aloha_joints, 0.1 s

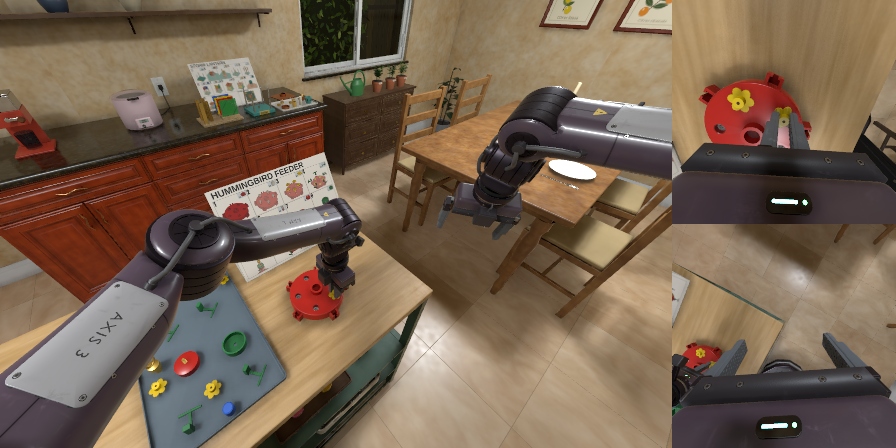R joints 134 52 -131 100 -73 8 155, 549 -342 283, 27 -11 -96, -38 -92 -1, 110. L joints 87 -8 -118 49 -67 15 -85, 557 -34 52, 0 0 -100, -83 -56 0, 14. Torso joints 779. Base. Camera 141 -9 678, 75 -5 -66, -7 -100 0
[1.524, -0.146, -2.054, 0.851, -1.168, 0.264, -1.480, 0.12, 2.335, 0.916, -2.295, 1.744, -1.274, 0.147, 2.703, 1.00, 0.779, 0.000, 0.000, 0.000]

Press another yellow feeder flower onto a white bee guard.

[1.490, -0.172, -2.077, 0.794, -1.147, 0.273, -1.498, 0.08, 2.330, 0.911, -2.295, 1.736, -1.271, 0.150, 2.700, 1.00, 0.779, 0.000, 0.000, 0.000]
